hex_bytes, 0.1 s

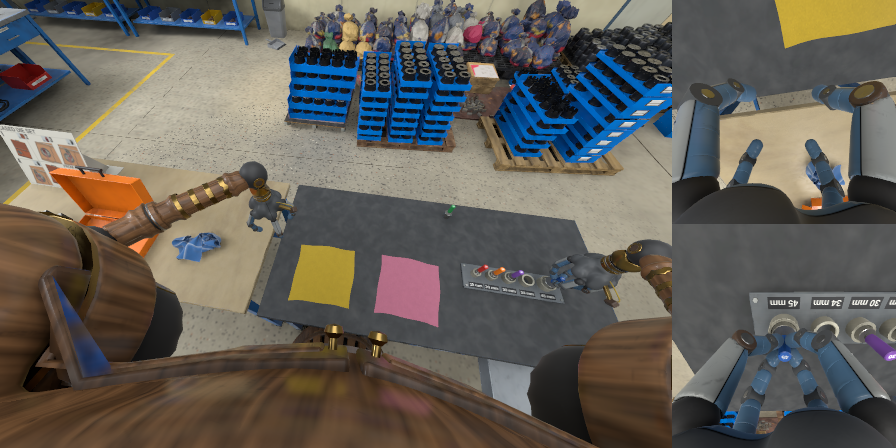R 863 857 251, 0 100 4, -58 -3 81, 11, tips 0 -14 178, 16 0 178, 0 16 179, -15 0 179. L -254 796 475, -1 100 0, 45 1 -89, 110, tips 0 65 179, 65 0 179, 0 -65 179, -65 0 179. Base. Camera 1744, 0 86 51, 100 0 0

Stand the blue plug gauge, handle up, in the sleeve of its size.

7FD7FC814800800800FFF8008008008008008008008008008008008008008008008008008006FA800800800800800800800800800800800800800800800
